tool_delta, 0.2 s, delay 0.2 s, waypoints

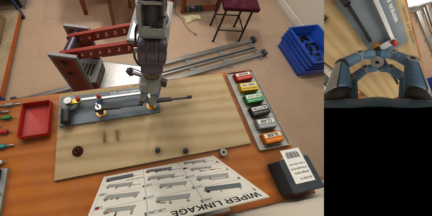R -8 617 362, 0 100 0, 30 0 95, 5, tips 19 -11 130, 18 9 130, -18 7 129, -18 -8 130. Base. Camera 1508, 5 89 45, 100 -5 0

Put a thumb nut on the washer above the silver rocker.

R500500507499500500495t500503499i500494497m500497499r500504498 B500500501
